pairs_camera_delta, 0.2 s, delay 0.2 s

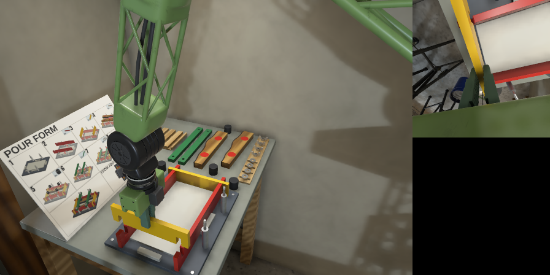R -144 218 708, 0 86 52, 41 -47 78, 11. Base. Camera 663, 0 -86 -51

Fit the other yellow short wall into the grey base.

position x=+0 y=+10 z=+5 rotation rx=-0.1 ry=-0.2 rz=-0.1 grip=-11 | base forward=+0 left=+0 turn_left=+0.0
